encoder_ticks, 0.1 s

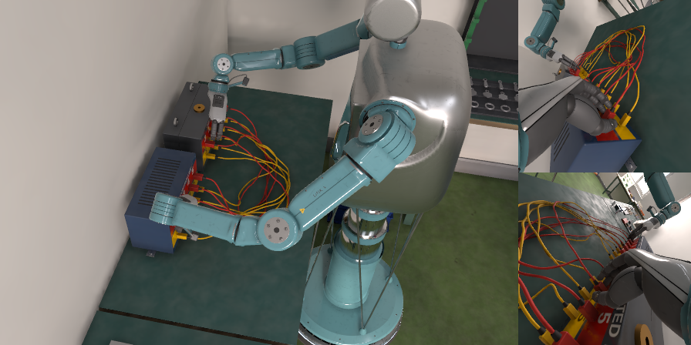R joints 49 20 -42 63 76 -74 -82, 525 -117 882, 15 3 -99, -16 99 1, 23, tips 15 28 124, 24 66 125, 6 66 125. L joints 47 33 -36 60 84 -79 -101, 524 263 881, 21 -3 -98, 19 98 1, 23, tips 15 -28 124, 24 -66 125, 7 -66 125. Torso joints 385. Base. Camera 181 1093 2048, 11 -67 -73, -98 -19 3
2602,2271,1568,2770,2907,1200,1116,23,15,28,124,24,66,125,6,66,125,2580,2427,1633,2732,3008,1143,902,23,15,-28,124,24,-66,125,7,-66,125,385,0,0,2048

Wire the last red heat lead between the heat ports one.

2596,2282,1569,2801,2906,1194,1136,23,15,27,125,23,66,126,6,65,125,2573,2437,1637,2758,3010,1140,918,23,15,-28,124,24,-65,125,7,-66,125,385,0,0,2048
